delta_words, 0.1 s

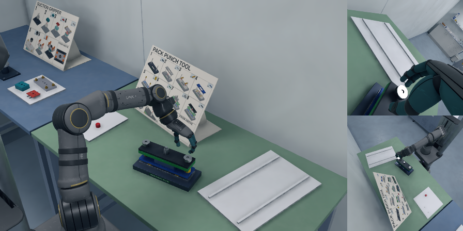R 33 875 1094, 4 100 5, 82 -1 -58, 41, tips 12 12 104, 20 67 106, 5 66 106. Base. Camera 1013, 0 56 83, 100 1 0

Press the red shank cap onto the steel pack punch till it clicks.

R left 25 up 6 away 50 tipaway 5 ccw 10 tipright 4 open 1t500500500i500500500m500500500 B500500500
